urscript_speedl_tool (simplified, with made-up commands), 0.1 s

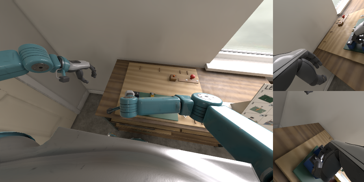R -42 512 239, 0 100 0, 1 0 100, 6, tips 17 32 106, 18 62 108, 6 43 74. L -257 388 329, 0 100 0, -49 0 -87, 33, tips 15 -23 124, 23 -70 126, 7 -71 126. Base. Camera 587, 0 85 53, 100 0 0

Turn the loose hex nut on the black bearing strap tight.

right: speedl(in_tool([0.010, 0.004, 0.002, 0.00, 0.04, -0.67]), a=5)
right: rq_move(241)
right: set_thumb([0.000, 0.000, 0.000])
right: set_index([0.000, 0.000, 0.000])
right: set_middle([0.000, 0.000, 0.000])
left: speedl(in_tool([0.000, 0.000, 0.000, 0.00, 0.00, 0.00]), a=5)
left: rq_move(167)
left: set_thumb([0.000, 0.000, 0.000])
left: set_index([0.000, 0.000, 0.000])
left: set_middle([0.000, 0.000, 0.000])
set_base([0.000, 0.000, 0.00])
